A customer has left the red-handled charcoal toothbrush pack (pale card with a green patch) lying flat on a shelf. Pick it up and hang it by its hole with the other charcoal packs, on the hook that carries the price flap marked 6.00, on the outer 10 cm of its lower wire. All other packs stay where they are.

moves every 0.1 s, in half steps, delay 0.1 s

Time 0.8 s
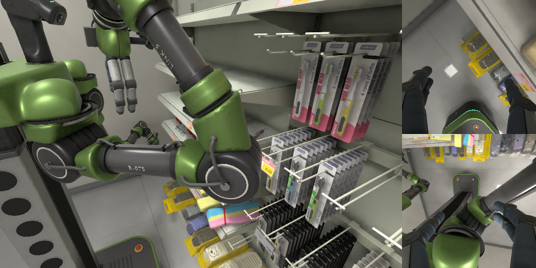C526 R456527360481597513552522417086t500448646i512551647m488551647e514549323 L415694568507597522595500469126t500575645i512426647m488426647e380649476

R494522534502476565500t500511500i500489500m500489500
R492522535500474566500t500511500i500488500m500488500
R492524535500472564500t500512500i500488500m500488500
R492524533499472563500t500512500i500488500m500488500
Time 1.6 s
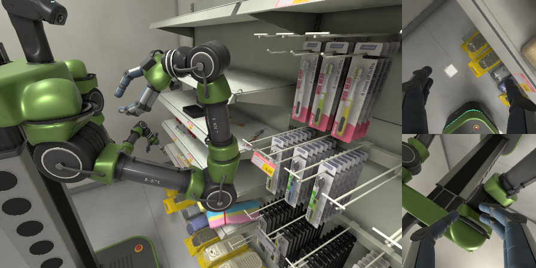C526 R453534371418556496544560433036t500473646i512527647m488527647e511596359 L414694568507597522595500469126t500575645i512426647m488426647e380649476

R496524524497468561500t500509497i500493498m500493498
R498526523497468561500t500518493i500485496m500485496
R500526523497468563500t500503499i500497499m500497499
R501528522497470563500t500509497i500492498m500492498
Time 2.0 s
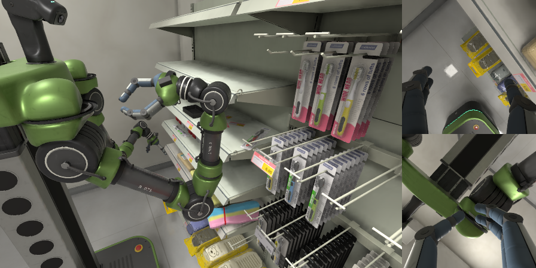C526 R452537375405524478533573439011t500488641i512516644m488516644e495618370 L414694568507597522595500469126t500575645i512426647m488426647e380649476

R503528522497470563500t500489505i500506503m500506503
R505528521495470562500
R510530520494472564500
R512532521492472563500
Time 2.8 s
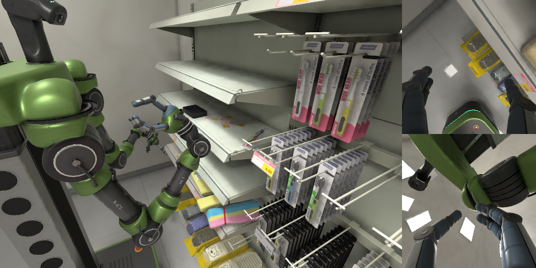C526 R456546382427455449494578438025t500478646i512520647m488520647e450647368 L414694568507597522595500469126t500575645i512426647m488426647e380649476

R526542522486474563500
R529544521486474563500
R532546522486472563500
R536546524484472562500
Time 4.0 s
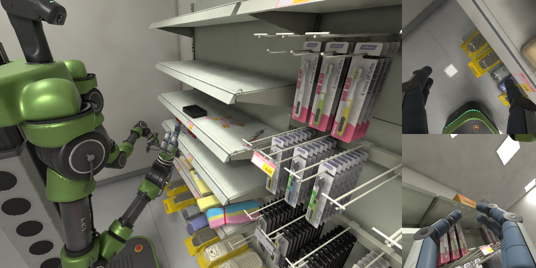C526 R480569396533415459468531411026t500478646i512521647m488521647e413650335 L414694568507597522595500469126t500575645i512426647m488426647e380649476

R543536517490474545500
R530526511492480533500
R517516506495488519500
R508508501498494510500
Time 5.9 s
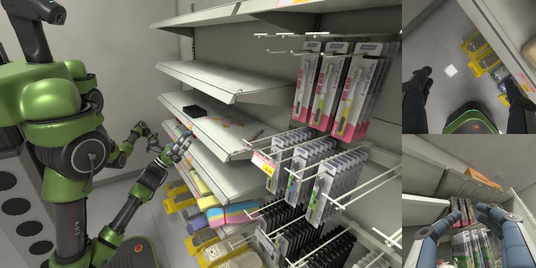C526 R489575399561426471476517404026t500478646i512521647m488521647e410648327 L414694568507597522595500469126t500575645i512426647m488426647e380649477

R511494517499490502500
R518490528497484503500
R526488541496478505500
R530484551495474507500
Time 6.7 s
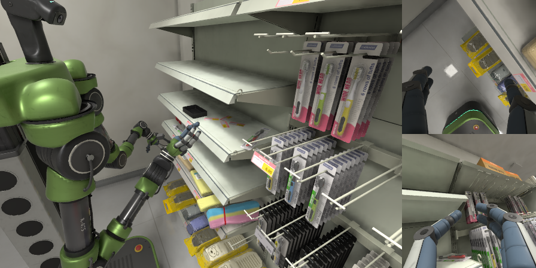C526 R497572412569429488496513401026t500478646i512521647m488521647e413650336 L414694568507597522595500469126t500575645i512426647m488426647e380649477

R551482582483456517500
R551486582480454520500
R553490578476456525500
R550496573473458528500
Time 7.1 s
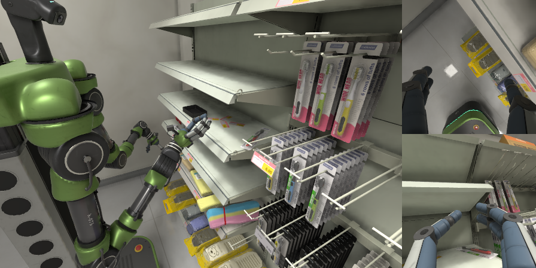C526 R505569426576436512520505402026t500478646i512521647m488521647e420652346 L414694568507597522595500469126t500575645i512426647m488426647e380649476

R549502564470460532500
R549512554465464532500
R547518540462468535500
R546526527459472536500
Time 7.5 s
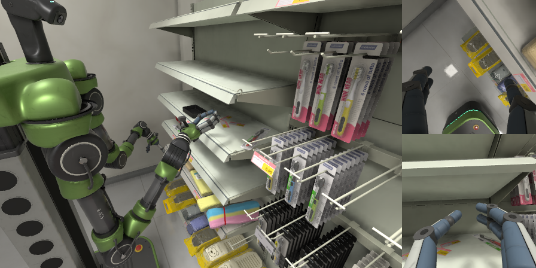C526 R514570439579453539542495409026t500478646i512521647m488521647e430652357 L414694568507597522595500469126t500575645i512426647m488426647e380649476

R543530511459478538500
R540536495459484538500
R537538479457490538500
R536540466457496538500
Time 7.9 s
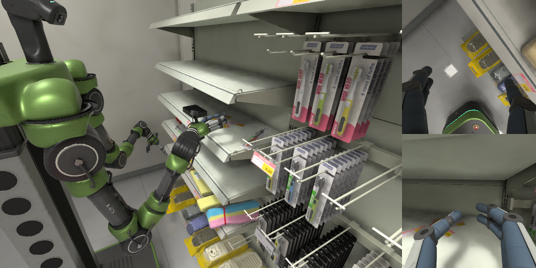C526 R522575443579481558556485419026t500478646i512521647m488521647e442650365 L414694568507597522595500469126t500575645i512426647m488426647e380649476

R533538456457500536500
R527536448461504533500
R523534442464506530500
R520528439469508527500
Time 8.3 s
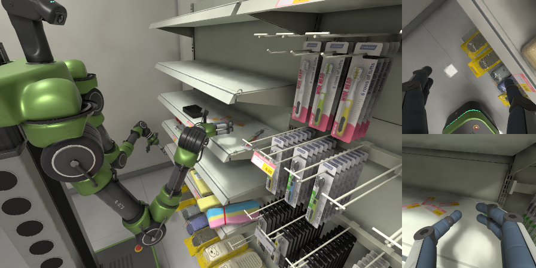C526 R527583437579512560561478424026t500478646i512521647m488521647e455646369 L414694568507597522595500469126t500575645i512426647m488426647e380649476

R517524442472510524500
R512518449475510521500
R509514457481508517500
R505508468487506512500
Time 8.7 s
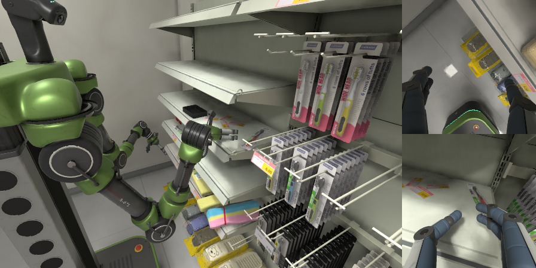C526 R530588428578533553561474425026t500478646i512521647m488521647e463642369 L414694568507597522595500469126t500575645i512426647m488426647e380649476

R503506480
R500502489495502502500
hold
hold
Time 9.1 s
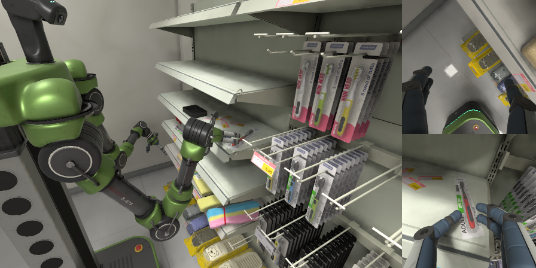C526 R531590424578540549561473425026t500478646i512521647m488521647e466641369 L414694568507597522595500469126t500575645i512426647m488426647e380649476

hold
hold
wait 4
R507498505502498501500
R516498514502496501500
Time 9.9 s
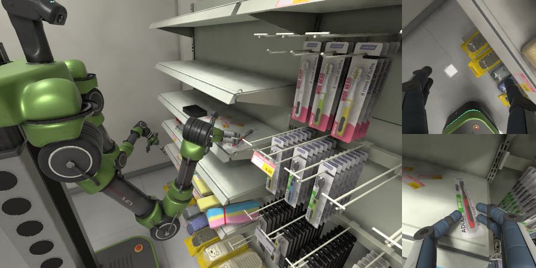C526 R531590424578540548560473425026t500478646i512521647m488521647e466641370 L414694568507597522595500469126t500575645i512426647m488426647e380649476

R533498531503492499500
R550500545501488498500
R564500559501484498500
R569500563503484499500
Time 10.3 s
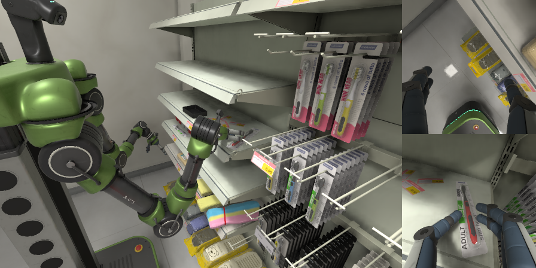C526 R537590429576540552564473428026t500478646i512521647m488521647e469639371 L414694568507597522595500469126t500575645i512426647m488426647e380649476

R563502557503488499500
R551506546503492499500
R539510533
R528516523
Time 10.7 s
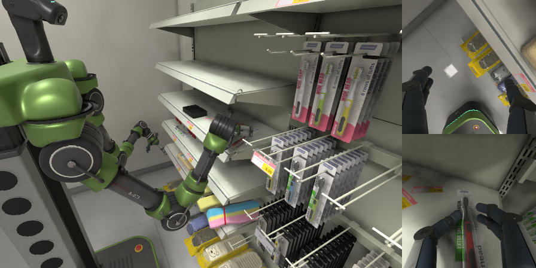C526 R548590439572539557569473432026t500478646i512521647m488521647e474635374 L414694568507597522595500469126t500575645i512426647m488426647e380649476

R517516512
R507516505
hold
hold
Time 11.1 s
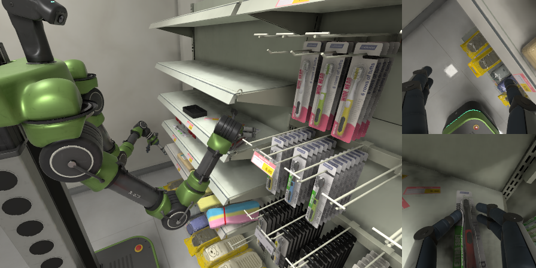C526 R551593442572539558569473433026t500478646i512521647m488521647e475635375 L414694568507597522595500469126t500575645i512426647m488426647e380649476

hold
Rt500505500i500495500m500495500
hold
Rt500505500i500495500m500495500
Rt500505500i500495500m500495500
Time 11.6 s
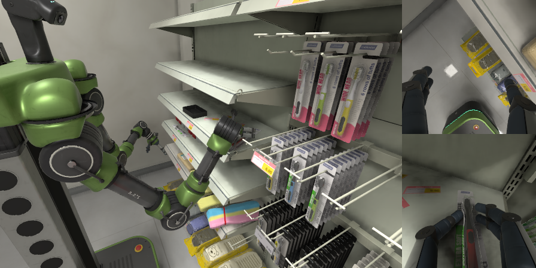C526 R551593442572539558569474432019t500481646i512518647m488518647e474635375 L414694568507597522595500469126t500575645i512426647m488426647e380649476

Rt500501500i500495500m500494500
Ri500495500m500498500
R501500498i500494500m500499499
Ri500494500
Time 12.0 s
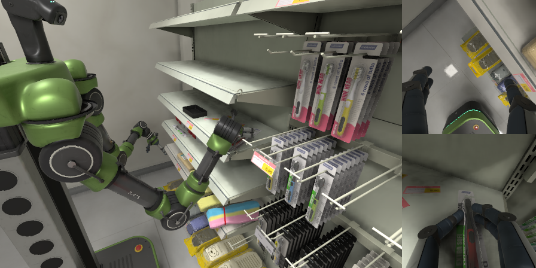C526 R550593442572539558569473432015t500482646i512512647m488516648e474635375 L414694568507597522595500469126t500575645i512426647m488426647e380649476

Ri500494500
Rt500502499i500499499m500498499
Rt500506498i500498498m500494498
Rt500510496i500496497m500491497
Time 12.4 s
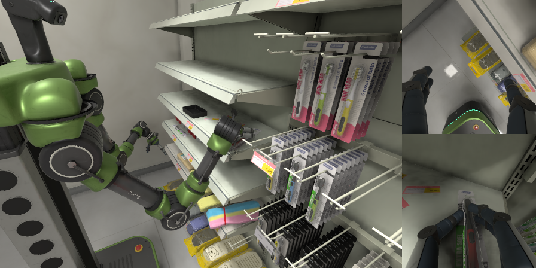C526 R551594442572539558569473432012t500483646i512507647m488517647e474635375 L414694568507597522595500469126t500575645i512426647m488426647e380649476

Rt500512495i500494497m500489496
Rt500510496
R496496494
R489490490t500508497m500488496
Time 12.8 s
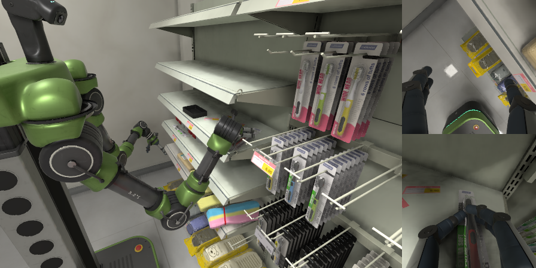C526 R551593442572539558569473432006t500486644i512502644m488517647e474635375 L414694568507597522595500469126t500575645i512426647m488426647e380649476

R475486476
R455480460t500504499i500502501m500491497
R433478444t500502500i500504502m500493498
R413474428
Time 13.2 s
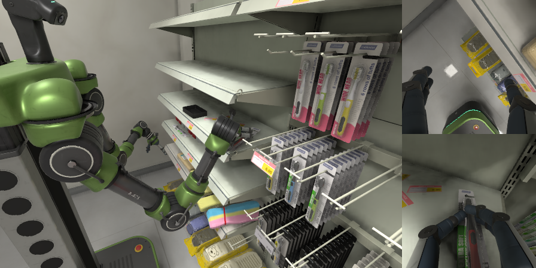C526 R547592439572539558569473432006t500486644i512501643m488517647e474636374 L414694568507597522595500469126t500575645i512426647m488426647e380649476

R413472418503496497500t500503499
R425470413511488493500t500505498i500501500m500492497
R444474412519480488500t500506497i500499499m500491497
R459482413527476484500t500507497i500498499
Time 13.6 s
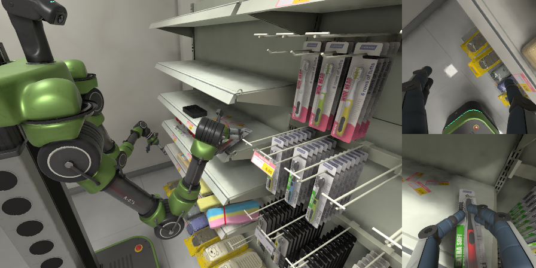C526 R534587427571536560570474433009t500485645i512505645m488517647e470639368 L414694568507597522595500469126t500575645i512426647m488426647e380649476

R463492412533476480500t500508497i500497499m500490497
R463506412535480479500t500509497i500497499m500489496
R463520408538488477500
R465534402540496478500t500508497m500488496
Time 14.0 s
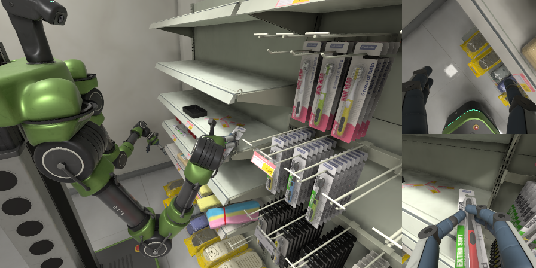C526 R527585413565518574576477439006t500486645i512502644m488517647e460645356 L414694568507597522595500469126t500575645i512426647m488426647e380649476

R471546398540506478500
R477556394537516479500
R485562393533524480500
R492564393529530479500
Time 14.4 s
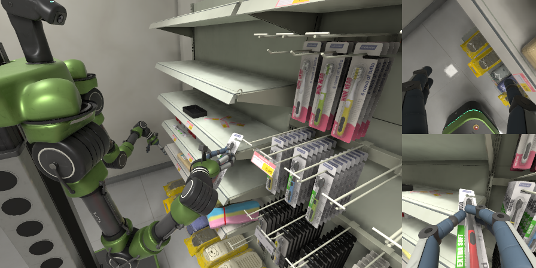C526 R522592396566493575573482434006t500486645i512501643m488517647e436651351 L414694568507597522595500469126t500575645i512426647m488426647e380649476

R500560394525534477500
R507556396521534476500
R516546397520534475500
R521538399518534473500
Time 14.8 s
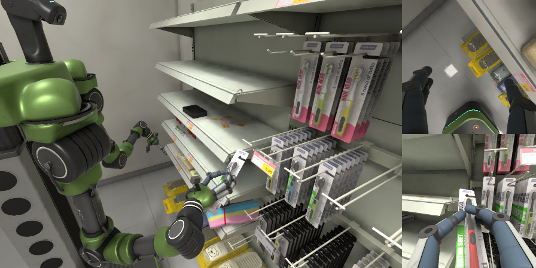C526 R522601378576473559558485420006t500486645i512501643m488517647e416652355 L414694568507597522595500469126t500575645i512426647m488426647e380649476

R524528403518534473500
R525522407518532473500t500505498i500501500m500489496
R522516421516526478500t500504499i500502501
R515510440514520484500t500501500i500504502m500492497
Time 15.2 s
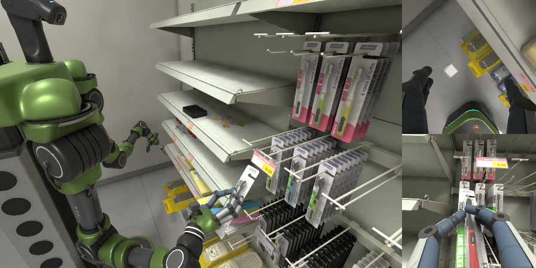C526 R526606362580456541539487409006t500486645i512501643m488517647e413651358 L414694568507597522595500469126t500575645i512426647m488426647e380649477

R509506463510514491500
R503502480m500493498
Rt500504499
hold
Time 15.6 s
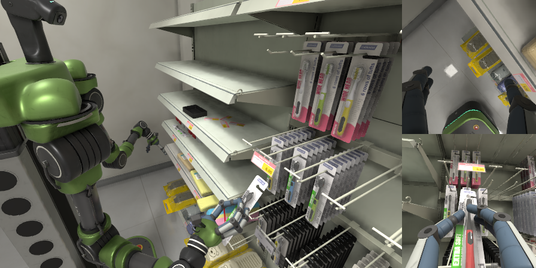C526 R528608354580448530529490405009t500484646i512505645m488516646e413651358 L414694568507597522595500469126t500575645i512426647m488426647e380649476

hold
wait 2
R499500502
R499498502501500498500
hold
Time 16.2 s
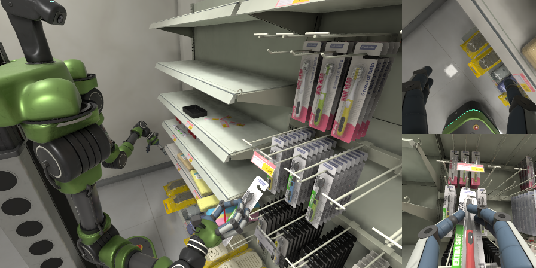C526 R528608353580448530529490405009t500484646i512505645m488516647e413651358 L414694568507597522595500469126t500575645i512426647m488426647e380649476

hold
hold
R503490499499498496500
R509480499499498491500
R515466499498498487500
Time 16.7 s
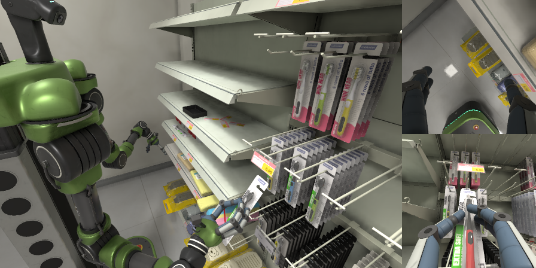C526 R528607354579447530529490405009t500484646i512505645m488516647e414651358 L414694568507597522595500469126t500575645i512426647m488426647e380649476

R521456501497500484500
R522452504498500482500
R522452504499500485500
R521454506502500490500
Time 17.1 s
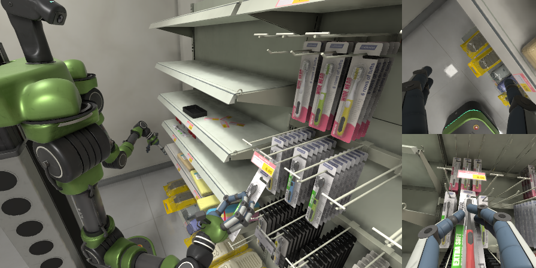C526 R531601354574441531529486405009t500484646i512505645m488516647e419652355 L414694568507597522595500469126t500575645i512426647m488426647e380649476

R519456507503500492500
R516462508
R514468507503500497500
hold
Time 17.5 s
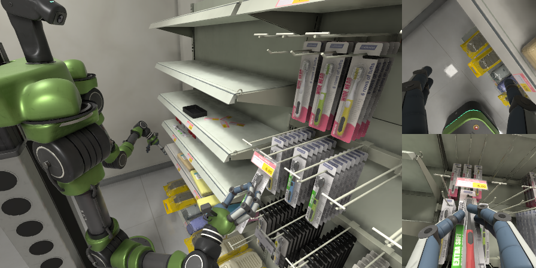C526 R535594355571436530528486405009t500484646i512505645m488516647e424652353 L414694568507597522595500469126t500575645i512426647m488426647e380649476

hold
hold
R498498499
hold
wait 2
